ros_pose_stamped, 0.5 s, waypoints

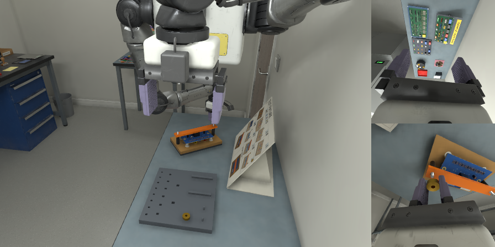R -236 36 136, 0 -1 -100, 93 -36 0, 26. L 609 89 606, 0 0 -100, 0 100 0, 94. Base. Camera 948 179 779, -84 -21 -50, -24 97 0
right_pose: {position: {x: -0.2361, y: 0.0356, z: 0.1363}, orientation: {x: 0.824, y: 0.566, z: -0.002, w: 0.002}}
right_gripper: {position: 0.0263}
left_pose: {position: {x: 0.6089, y: 0.0895, z: 0.6063}, orientation: {x: -0.001, y: 1.000, z: 0.000, w: 0.000}}
left_gripper: {position: 0.0940}
base: {forward: 0.0000, left: 0.0000, turn_left: 0.000}

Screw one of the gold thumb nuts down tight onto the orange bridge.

right_pose: {position: {x: -0.2369, y: 0.0360, z: 0.1284}, orientation: {x: 0.823, y: 0.569, z: -0.002, w: 0.001}}
right_gripper: {position: 0.0182}
left_pose: {position: {x: 0.6088, y: 0.0895, z: 0.6064}, orientation: {x: 0.000, y: 1.000, z: 0.000, w: 0.000}}
